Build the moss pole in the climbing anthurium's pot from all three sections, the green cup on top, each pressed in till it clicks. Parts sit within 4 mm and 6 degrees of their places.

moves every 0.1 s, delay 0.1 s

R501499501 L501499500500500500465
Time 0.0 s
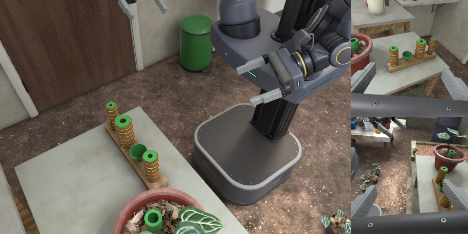C549 R476621460552538423422483439110e503551530 L541632391409539487486502599110e626540416

L499501500501501498500
L495504500503502496500
L490508499506503493500
L487511496507503489500
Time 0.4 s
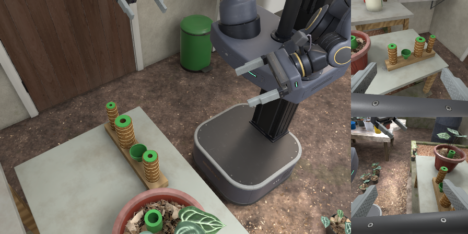C549 R477621460552538423422483439110e503551530 L539634391410543490488499599100e626540416

L484514493507502487500
L483514491506500486500
L480514489504498486500
L479513487502496487500
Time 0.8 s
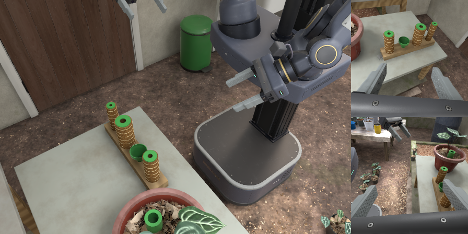C549 R476621460552538423422483439110e503551530 L532640387420560496489492599075e622541410

L476513486501494488500
L473514485500493489500
L469513486498492491500
L465513487497491493500
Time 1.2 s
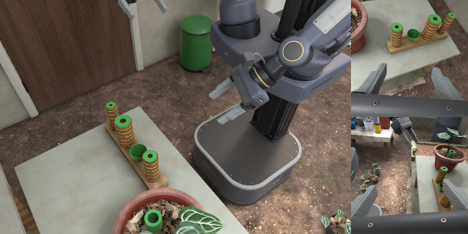C549 R477621460552538423422483439110e503551530 L521646381431572491480493598075e613544401

L462513491497490494500
L458513494496490497500
L454514499495490500500
L450516505494491502500
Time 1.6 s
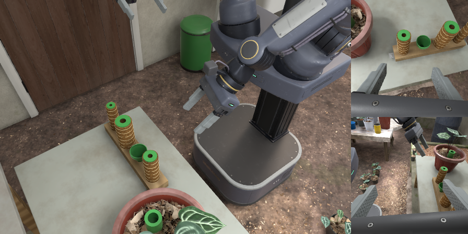C549 R476621460552538423422483439110e503551530 L505651378439576479467500594075e598550392

L450517511495492504500
L452519517496493505500
L455521523496494506500e449537491
L458522528497496507500
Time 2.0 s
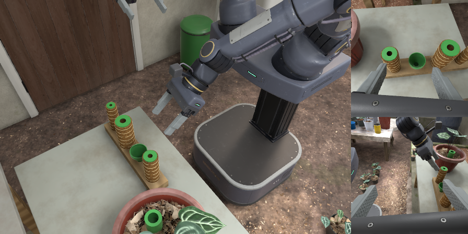C549 R476621460552538423422483439110e503550530 L484659382438571467457504590075e578562384

L463522530498497508500
R501499500 L467522532499498508500
L475520529499499507500
L483515522500499505500
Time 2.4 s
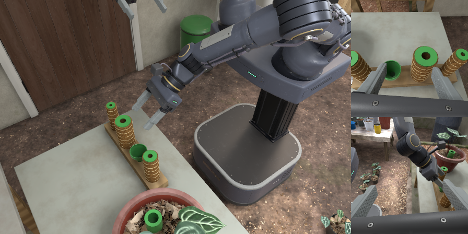C549 R476621460552538423422483439110e503551530 L469668395433564462453502588075e559577384

L492508513500500503500
L498503505500500502500
L501500501
hold
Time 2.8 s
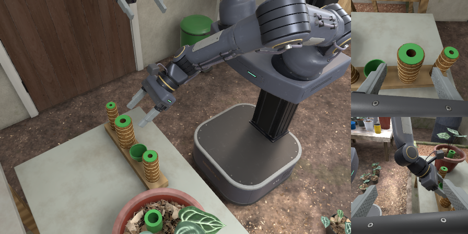C549 R476621460552538423422483439110e503551530 L465672399430561462452500588075e552583386

hold
hold
hold
L502499499
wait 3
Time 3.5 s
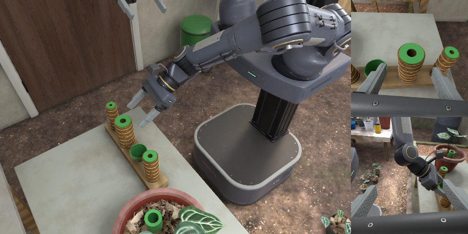C549 R476621460552538423422483439110e503551530 L466672399430561462452500588075e552583386

L493506497
L484514493
L476522488
L473524486500500500491
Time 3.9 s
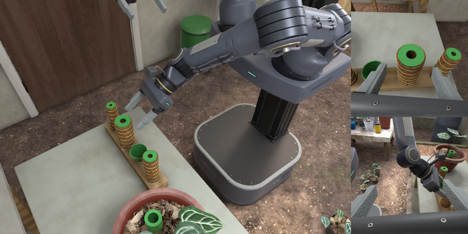C549 R476621460552538423422483439110e503551530 L464673398430561462452500588075e550586386

L477521487
L484515491
L492507495500500500500
hold
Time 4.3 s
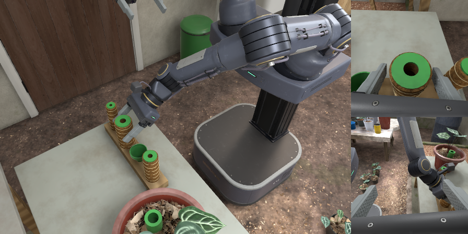C549 R476621460552538423422483439110e503551530 L453683393431561462452500588075e545595387

hold
L502499501500500500460
L501499500500500500460
L501499500500500500460
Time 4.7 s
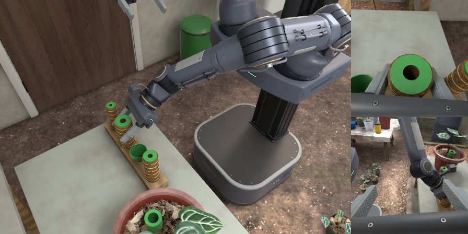C549 R476621460552538423422483439110e503551530 L452684392431561462452500588053e545596387

L501499500500500500490
L501499500500500500490
L501499500500500500490
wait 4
L501489500
L502478500
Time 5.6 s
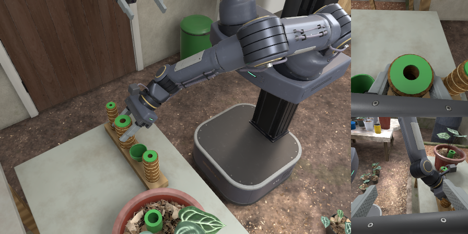C549 R476621460552538423422483439110e503551530 L452684392431561462452500588053e545596387

L502466498500499500500
L504458494500498500500
L507453485500495500500
L512454475500491500500
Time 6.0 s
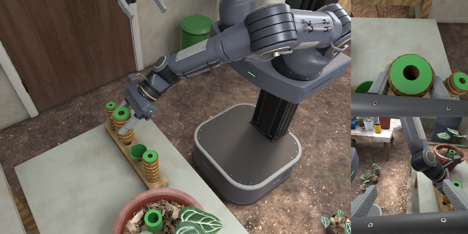C549 R476621460552538423422483439110e503551530 L452672391432561461451500587053e548587387

L516461465500489501500
L518467459500488501500
L521471454500488500500
L521475454500488500500
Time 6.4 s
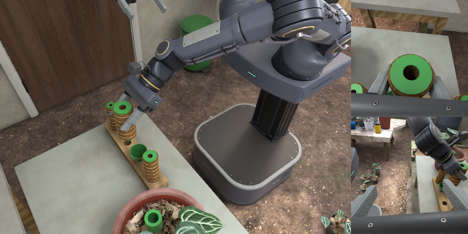C549 R476621460552538423422483439110e503551530 L458656378437561452439500579053e557576386

L522476451500488500500
L521477453500489500500
L520479457500491500500
L518481462500493500500
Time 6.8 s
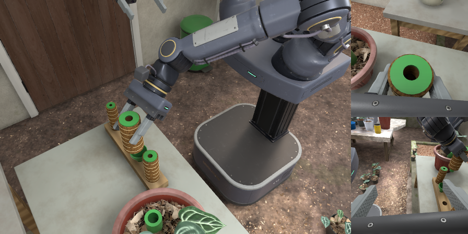C549 R476621460552538423422483439110e503551530 L466646359446561442427500568053e566571384

L513486471
L509489480
L505494491
L503497497
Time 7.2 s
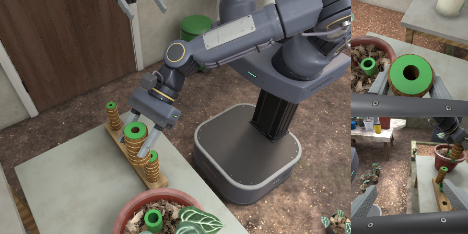C549 R476621460552538423422483439110e503551530 L472641347450562439423500564053e572568382

L501499500
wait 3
L501499501
hold
L501499501
L501499501
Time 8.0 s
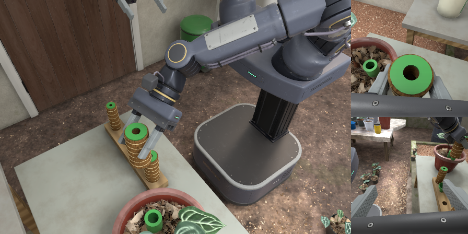C549 R476621460552538423422483439110e503551530 L472640346450562439423500564053e572568381

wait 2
L504499491
L506498481
L510498469
L512498462
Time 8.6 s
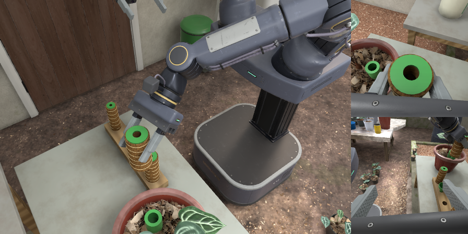C549 R476621460552538423422483439110e503551530 L473640344450562439423500564053e573568380

L513498456
L513499455
L512502458
L511504465499500500500
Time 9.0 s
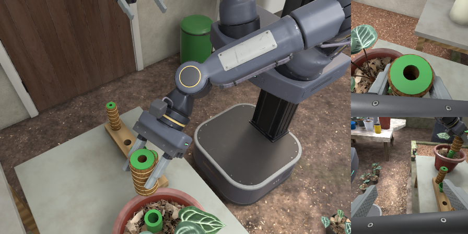C549 R476621460552538423422483439110e503551530 L477639328450562439423500564053e577571376

L508506476
L505508485
L503505494
hold
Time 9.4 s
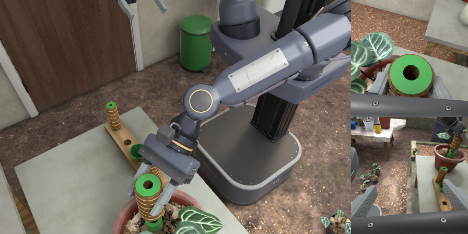C549 R476621460552538423422483439110e503551530 L481642315450561439423500564053e579574372

L501499501
hold
hold
L501501501
L501503501501500500500
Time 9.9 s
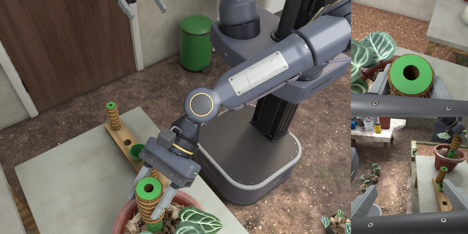C549 R476621460552538423422483439110e503551530 L481643314450561439423500564053e579575372

L501505501
L501505501
L501506501
L501506501
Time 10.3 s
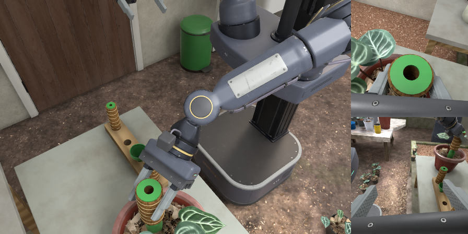C549 R476621460552538423422483439110e503551530 L481645314450562439423500564053e578576372

L501505501
L501505501
L501505500
L501505500
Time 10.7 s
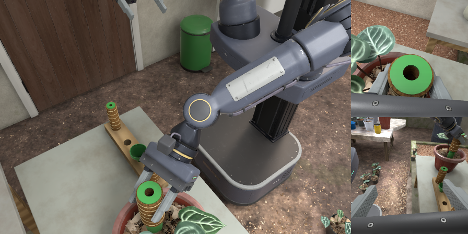C549 R476621460552538423422483439110e503551530 L481648314450562439423500564053e578577371

L501504501
L501505501
L501505501
L501505501
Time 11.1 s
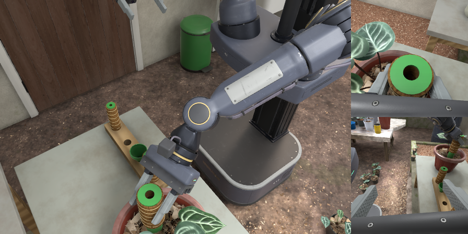C549 R476621460552538423422483439110e503551530 L481650314450562439423500564053e577578371

L501506501
L501507501
L501509500
L501510501
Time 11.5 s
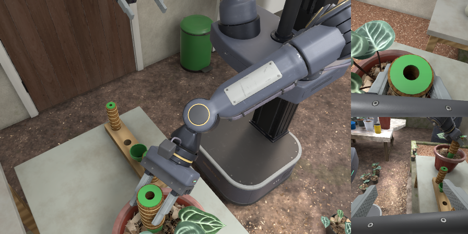C549 R476621460552538423422483439110e503551530 L481651314450561439423500564053e577578371

L501512501
L501500500500500500500
hold
hold
